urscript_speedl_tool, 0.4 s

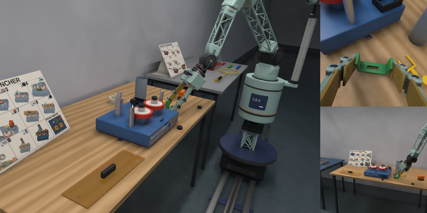R 116 528 1406, -56 79 -25, -40 0 92, 80. Base. Camera 570, 3 36 93, 100 -9 0

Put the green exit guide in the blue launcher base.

speedl(in_tool([0.004, 0.000, -0.004, 0.00, 0.00, 0.00]), a=5)
rq_move(152)
set_base([0.000, 0.000, 0.000])
